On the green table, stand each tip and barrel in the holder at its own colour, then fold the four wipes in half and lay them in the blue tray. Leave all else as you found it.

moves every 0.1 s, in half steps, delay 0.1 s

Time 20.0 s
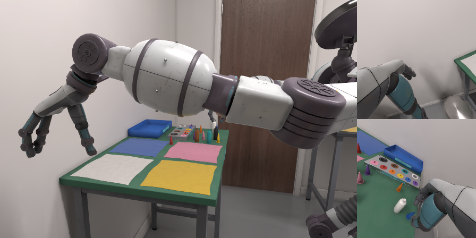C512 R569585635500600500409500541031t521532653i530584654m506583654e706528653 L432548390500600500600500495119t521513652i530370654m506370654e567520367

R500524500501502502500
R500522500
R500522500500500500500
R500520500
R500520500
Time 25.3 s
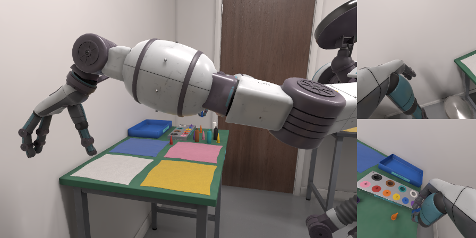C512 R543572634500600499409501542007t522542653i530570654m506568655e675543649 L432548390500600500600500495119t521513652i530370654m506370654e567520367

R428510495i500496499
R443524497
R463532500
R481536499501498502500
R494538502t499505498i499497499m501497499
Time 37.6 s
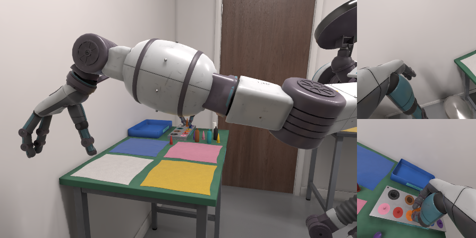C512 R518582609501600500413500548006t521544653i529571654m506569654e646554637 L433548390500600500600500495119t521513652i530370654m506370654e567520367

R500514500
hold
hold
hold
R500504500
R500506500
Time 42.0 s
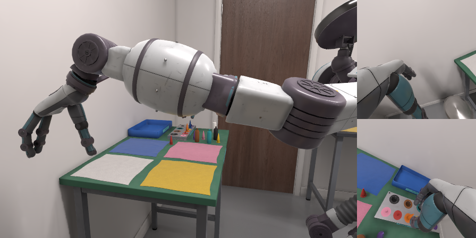C512 R519570605500600500410500544036t521530653i530586654m505586654e644549638 L433548390500600500600500495119t521513652i530370654m506370654e567520367

R511498472500474500500
R514500467500474500500
R515500463498474501500
R514500461498474501500
R513500463498474501500
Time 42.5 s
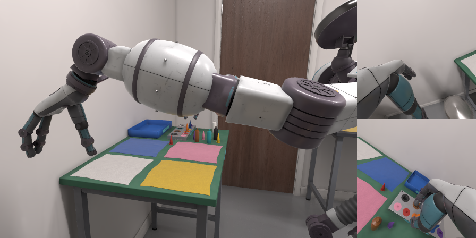C512 R522569597500600500403500523036t521530653i530586654m505586654e647550639 L432548390500600500600500495119t521513652i530370654m506370654e567520367

R513500463498474501500
R515500463500474500500
R515500465499474498500e503494503
R515498463498474499500
R513498463498474501500
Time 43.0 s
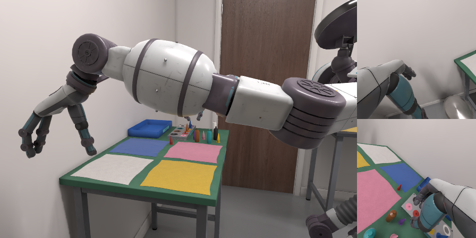C512 R526569586500600500400500496036t521530653i530586654m505586654e649550640 L432548390500600500600500495119t521513652i530370654m506370654e567520367

R515502463500474500500
R513500465500474500500
R512500468498474501500
R510500475498476501500
R506502484498480501500
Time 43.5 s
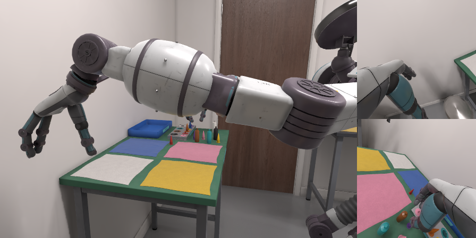C512 R530569577500600500404500472036t521530653i530586654m505586654e649551640 L432548390500600500600500495119t521513652i530370654m506370654e567520367

R506512484499488498500
R507522481
R505524486
R500518494498500501500
R500510500
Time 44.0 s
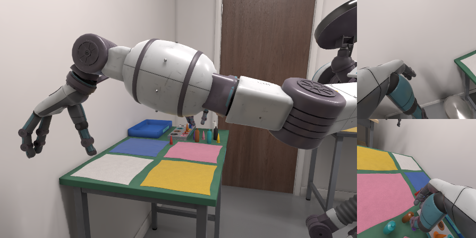C512 R531573573500600500406500465036t521530653i530586654m505586654e649553639 L432548390500600500600500495119t521513652i530370654m506370654e567520367

hold
hold
hold
R500504500
R500510500
R500518500502500499500
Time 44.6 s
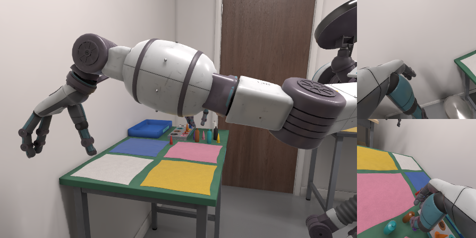C512 R531575573500600499406500465036t521530653i530586654m505586654e649553639 L432548390500600500600500495119t521513652i530370654m506370654e567520367

R500522500
R502524499
R502524499
R501524502e507502502
R501524502
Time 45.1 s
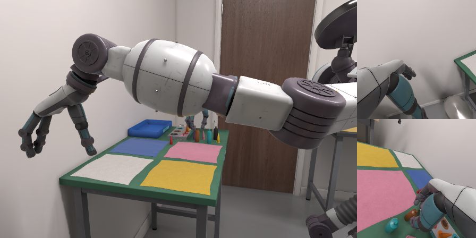C512 R531580573500600500406500465036t521530653i530586654m505586654e650555639 L432548390500600500600500495119t521513652i530370654m506370654e567520367

R500520500501498502500
R500520500
R500516500500500500500
R500514500
hold
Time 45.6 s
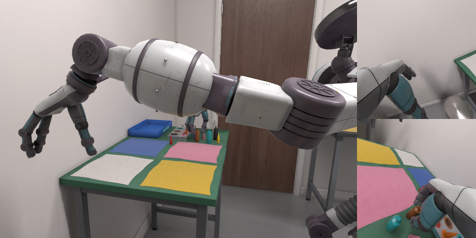C512 R531586573500600500407500464036t521530653i530586654m505586654e652557639 L433548390500600500600500495119t521513652i530370654m506370654e567520367

hold
hold
Rt500504500i500497500m500497500
Rt500505500i500496500m500495500
Ri500496500
Rt500504500i500496500m500495500
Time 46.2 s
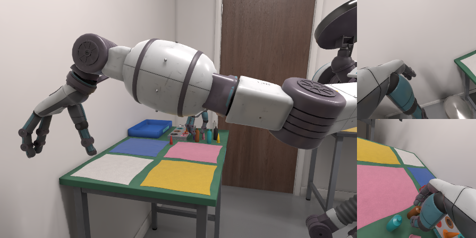C512 R531587573500600500407500464031t521533653i530584654m505584654e652557639 L433548390500600500600500495119t521513652i530370654m506370654e567520367

Rt500503500i500496500m500495500
Rt500503500i500496500m500495500
Rt500503500i500496500m500495500
Rt500504500i500496500m500495500
Rt500501500i500499500m501500500
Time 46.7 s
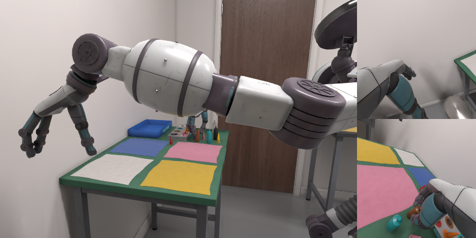C512 R531587573500600500407500464020t521537653i530578655m505577655e652557639 L433548390500600500600500495119t521513652i530370654m506370654e567520367

Rt501505499i500498499m501500499
Rt501508497i500496498m501499498
Rt501508498
Rt500508498i500495499m500496499
Rt500505499i500496499
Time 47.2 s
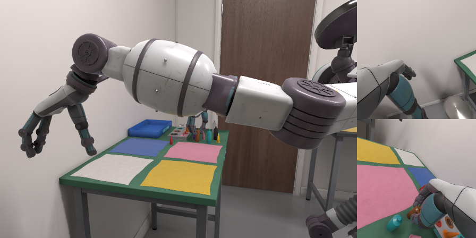C512 R531587573500600500407500464018t522538653i530578654m506577654e652557639 L432548390500600500600500495119t521513652i530370654m506370654e567520367

hold
Rm500497499
hold
R500496500
R500490500
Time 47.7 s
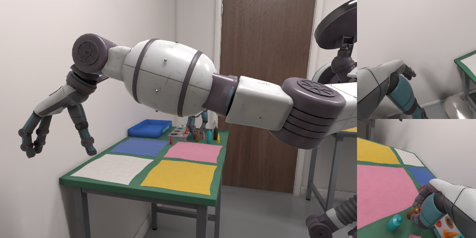C512 R531587573500600500407500464018t521538653i530577654m506576654e652557639 L432548390500600500600500495119t521513652i530370654m506370654e567520367

R500478500
R500468500
R500460500
R500456500
R500454500
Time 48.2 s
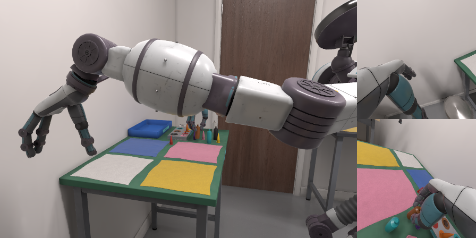C512 R531580573500600500407500464018t521538653i530577654m506576654e651555639 L432548390500600500600500495119t521513652i530370654m506370654e567520367

R500456500
R500456500
R500456500
R495456505e488476501
R488456516
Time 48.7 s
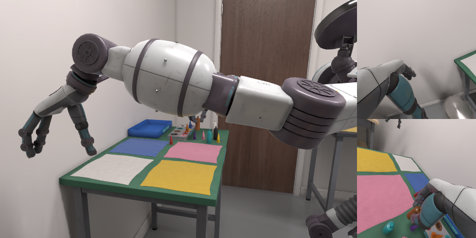C512 R532568573500600500407500464018t521538653i530577654m506576654e648551639 L432548390500600500600500495119t521513652i530370654m506370654e567520367

R475466532
R463484547500496500500
R456496558
R453500563500496500500t501506498
R453500563500496500500t501507498i500496499
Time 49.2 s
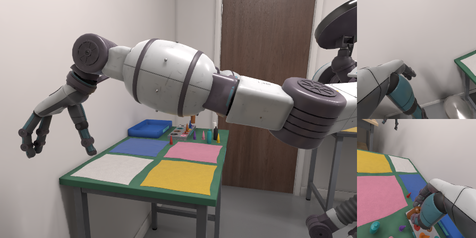C512 R524561583500600500407500463018t521538653i530577654m506576654e644547638 L433548390500600500600500495119t521513652i530370654m506370654e567520367

R452500561501496502500t501508498m500497499
R452500561501496502500
R455500562501496502500
R454500560501496502500i500495499e472486489
R456502558502496501500e472482489
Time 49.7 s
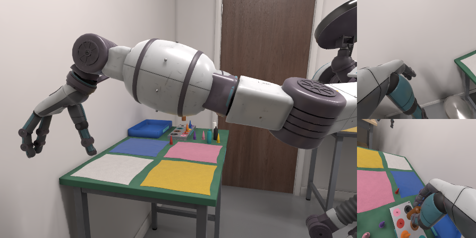C512 R511561600500600499409500459018t522538653i530577654m506576654e637546635 L433548390500600500600500495119t521513652i530370654m506370654e567520367

R463512547e476492488
R475526532
R488536518
R497536505t501506499i499496499
R500534500t501505499i499497499
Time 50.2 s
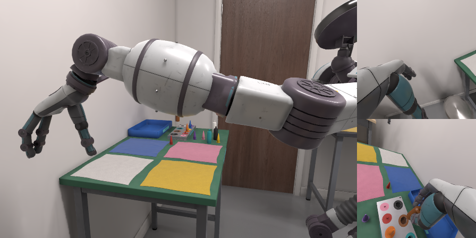C512 R503566611500600500410500457018t522538653i530577654m506576654e632545632 L432548390500600500600500495119t521513652i530370654m506370654e567520367

R500532500
R500534500m500498499
R500534500
R500528500
R499522498
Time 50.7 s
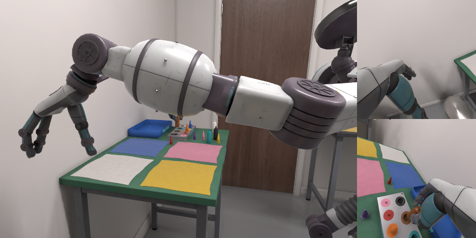C512 R503575611500600501410500457018t522538653i530577654m506575654e634549632 L432548390500600500600500495119t521513652i530370654m506370654e567520367

R501514498
R502506499
hold
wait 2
R499502498
R499506498498500501500
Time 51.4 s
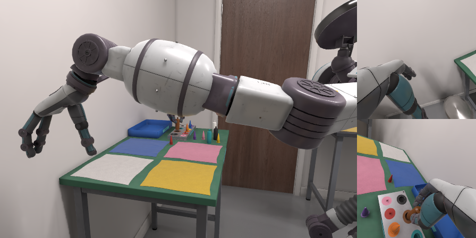C512 R503579611500600501410500457018t522538653i530577654m506575654e634551632 L433548390500600500600500495119t521513652i530370654m506370654e567520367

R499510498
R500510500
R500512500
R500512500
R499512498
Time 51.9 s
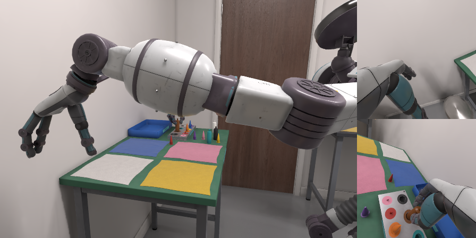C512 R503581610500600500410500457018t522538653i530577654m506575654e635552632 L432548390500600500600500495119t521513652i530370654m506370654e567520367

R499512498
R500512500
R500512500
R500510500
R500508500t499505499
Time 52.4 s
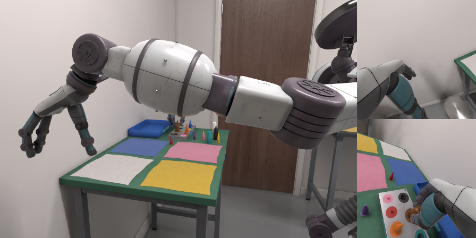C512 R503585610500600500410500457018t522538653i530577654m506575654e635554632 L432548390500600500600500495119t521513652i530370654m506370654e567520367

hold
hold
hold
Rt500503500i500498500m500499500
Rt501500500i500501500m500499500
Rt500499500m500501500
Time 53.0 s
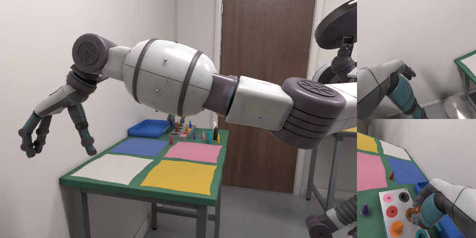C512 R503585610500600500410500457019t521538653i530577654m505576654e635554631 L433548390500600500600500495119t521513652i530370654m506370654e567520367

R500502500
Rt500499500i500501500m500502500
Rt500499500i500502500m500502500
Rt500497500i500503500m500503500
Rt500498500
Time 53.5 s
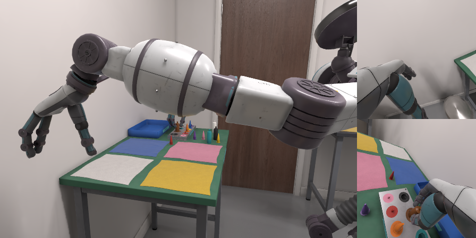C512 R503586610500600500410500457023t521536653i530580655m505578654e635554631 L432548390500600500600500495119t521513652i530370654m506370654e567520367

Rm500502500
Rm500503500
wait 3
R500492500
R500484500
R500474500e495482504
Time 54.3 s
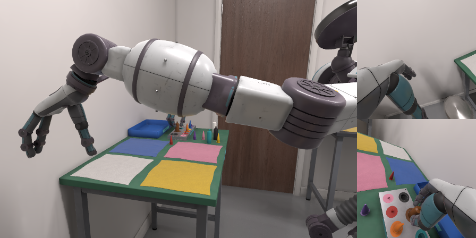C512 R503585610500600500410500457028t521534653i530582655m505582654e635554631 L432548390500600500600500495119t521513652i530370654m506370654e567520367

R500464500
R500458500
R501458498499498498500
R508456492
R515458486500498500500
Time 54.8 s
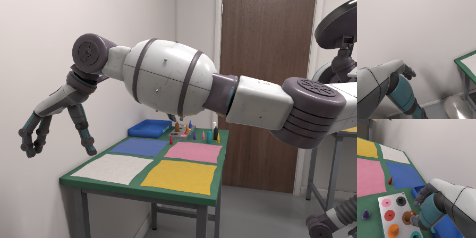C512 R503574610500600500410500456028t521534653i530582655m505582654e634550632 L433548390500600500600500495119t521513652i530370654m506370654e567520367

R519472485500488500500
R517486487500478500500
R519498485500474500500
R523500479500474500500
R527500476500474500500
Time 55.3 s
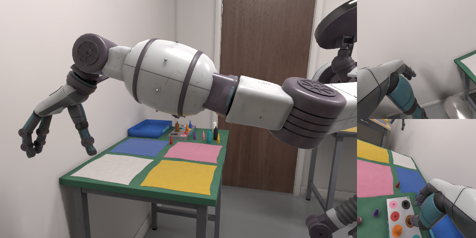C512 R508570605500600500418500443028t521534653i530582655m505582654e634548633 L432548390500600500600500495119t521513652i530370654m506370654e567520367

R530500473499474498500
R531500471499474498500e505498505
R530500473499474498500
R530500473499474498500
R529500471498474501500
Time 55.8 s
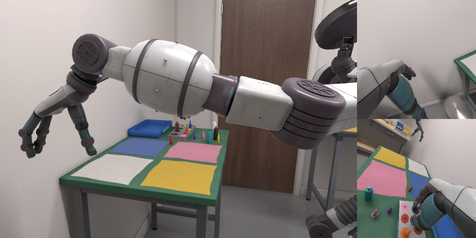C512 R516569598500600501434500425028t521534653i530582655m505582654e636549634 L433548390500600500600500495119t521513652i530370654m506370654e567520367

R529500471498474501500
R530500473499474498500
R527500476499474498500
R521500480499474498500
R516502483499474498500
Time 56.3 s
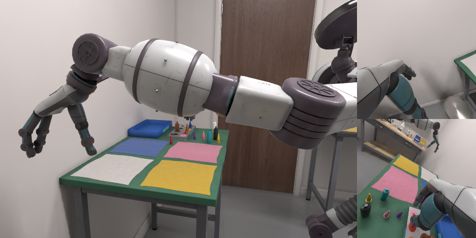C512 R524569591500600500455500411028t521534653i530582655m505582654e637550634 L433548390500600500600500495119t521513652i530370654m506370654e567520367

R514506484499478498500
R519518485499486498500
R521530484
R514536490500500500500e518512505
R505534495
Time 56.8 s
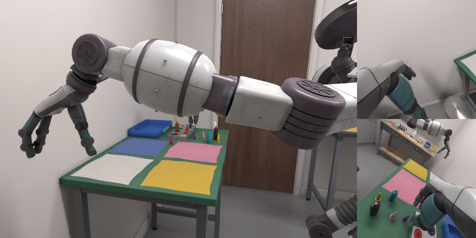C512 R529574586500600500467500405028t521534653i530582655m505582654e637553633 L432548390500600500600500495119t521513652i530370654m506370654e567520367

R500526500
R499522498
hold
R500502500
hold
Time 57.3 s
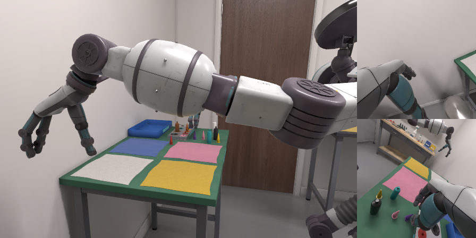C512 R529579586500600500467500406028t521534653i530582655m505582654e639555633 L432548390500600500600500495119t521513652i530370654m506370654e567520367

hold
hold
R500506500
R500512500
R500520500
R498526499
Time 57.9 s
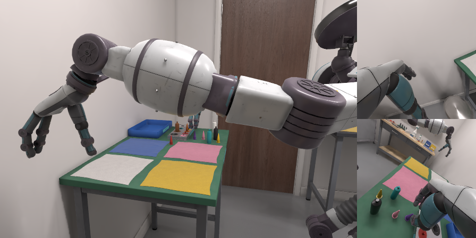C512 R529580586500600500467500406028t521534653i530582655m505582654e639555633 L432548390500600500600500495119t521513652i530370654m506370654e567520367

R498528499
R500528500
R500526500
R500524500
R500524500
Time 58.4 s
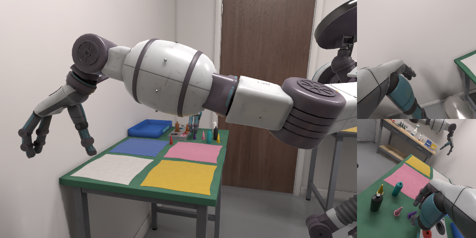C512 R529588586500600500467500406028t521534653i530582655m505582654e640559632 L432548390500600500600500495119t521513652i530370654m506370654e567520367

R500524500
R500524500
R500524500
R500520500
R500514500e505500503
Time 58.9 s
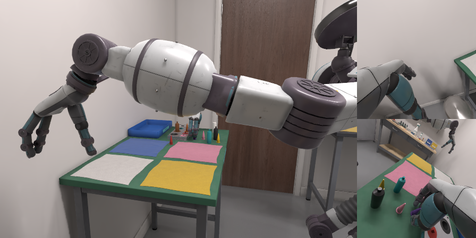C512 R529594586500600500467500406028t521534653i530582655m505582654e641561632 L432548390500600500600500495119t521513652i530370654m506370654e567520367

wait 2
R500500500
hold
Rt500502500i500499500m500498500
Rt500505500i500495500m500495500
hold
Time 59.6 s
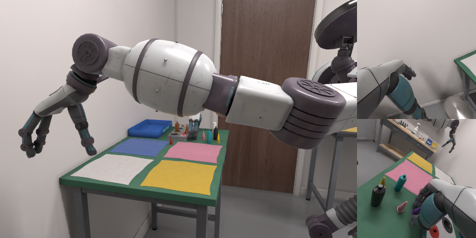C512 R529596586500600500467500406027t521534653i530582655m505582654e641561632 L432548390500600500600500495119t521513652i530370654m506370654e567520367

Rt500505500i500495500m500495500
Rt500504500i500495500m500495500
Rt500504500i500495500m500495500
Rt500504500i500495500m500495500
Rt500504500i500495500m500495500
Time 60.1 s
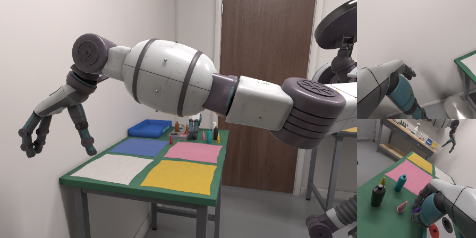C512 R529596586500600500467500406012t521541653i530574655m505574655e641561632 L433548390500600500600500495119t521513652i530370654m506370654e567520367

Rt500499500i500499500m500495500
Rt500499500m500494500
Rt500504499i500497499m501499499
Rt501509498i500494499
Rt500507498i500496499
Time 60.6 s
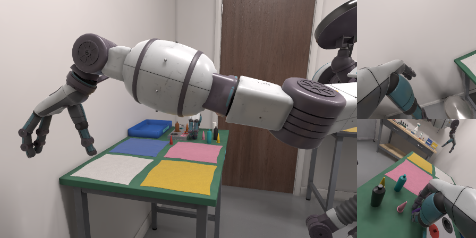C512 R529596586500600500467500406008t521541654i530572655m505568655e641561632 L433548390500600500600500495119t521513652i530370654m506370654e567520367

Rt500505499
hold
Rt501506498i500496498m500498499
Rt501506498
hold
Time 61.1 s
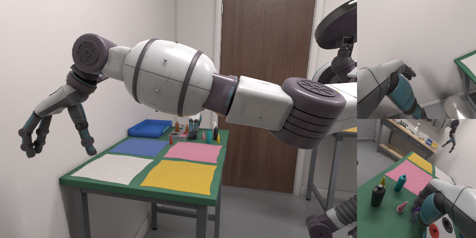C512 R529596586500600500467500406007t521543653i530571655m506570654e641561632 L433548390500600500600500495119t521513652i530370654m506370654e567520367

R500492500
R500484500
R500472500
R500462500t501506498i499495499
R500454500
